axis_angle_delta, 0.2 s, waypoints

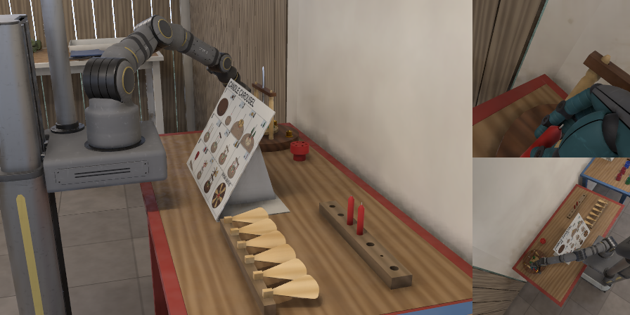R 503 489 117, -8 29 -95, 97 26 0, 7, tips 13 29 104, 20 48 105, 5 48 105. Base. Camera 46 -1332 594, 22 92 -34, 97 -24 -2

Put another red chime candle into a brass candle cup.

position: 0.0 0.0 0.0; rotation: -0.61 -0.79 0.00 1.1; gripper: 0.0; thumb: 0.1 1.0 -0.3; index: -0.1 -0.5 -0.1; middle: 0.0 -0.6 -0.3
base: 0.0 0.0 0.0
